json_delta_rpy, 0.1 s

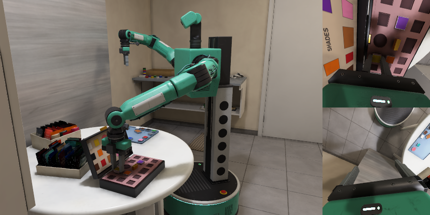R 468 -338 1107, 0 0 -100, 0 100 0, 110. L 622 640 778, 0 0 -100, -76 65 0, 25. Base. Camera 666 1563 1258, -23 -94 -25, -97 24 -1

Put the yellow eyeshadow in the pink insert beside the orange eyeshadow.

{"left": {"position": {"x": -0.1, "y": 0.0, "z": -1.5}, "grip": 0.18}}
